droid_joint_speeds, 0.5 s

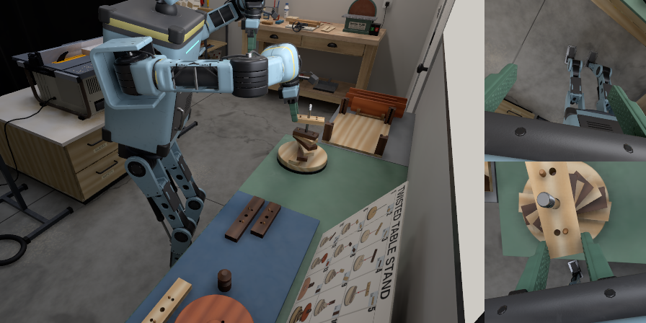R joints 109 14 -98 92 81 -82 85, 500 -17 190, 26 -3 -96, -10 -99 0, 38. L joints 122 57 -76 129 -63 106 -103, 305 237 351, 1 0 -100, 0 -100 0, 110. Torso joints 497. Base. Camera 422 -1058 687, -9 82 -57, 99 13 3

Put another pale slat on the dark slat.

[-0.13, -0.02, -0.08, -0.02, -0.12, 0.11, 0.03, 0.75, -0.01, 0.00, -0.01, 0.00, -0.01, 0.00, 0.00, 0.00, 0.002, 0.000, 0.000, 0.000]
